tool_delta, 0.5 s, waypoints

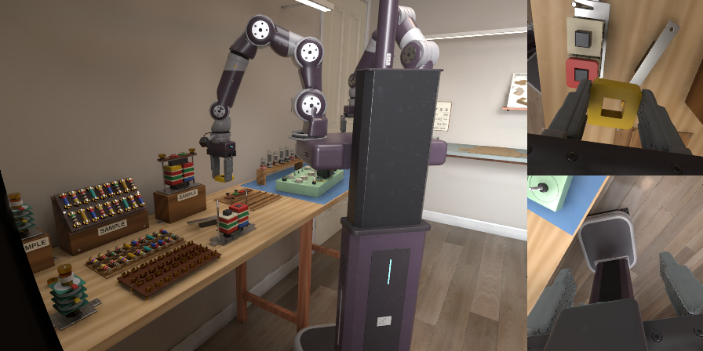R 394 195 1427, 0 100 0, 99 0 15, 94. L -144 294 1101, 0 100 1, -77 -1 64, 51. Base. Camera 498, 0 26 97, 100 0 0

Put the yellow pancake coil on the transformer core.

R500500500500500500500 L541445519501501500490 B501500500
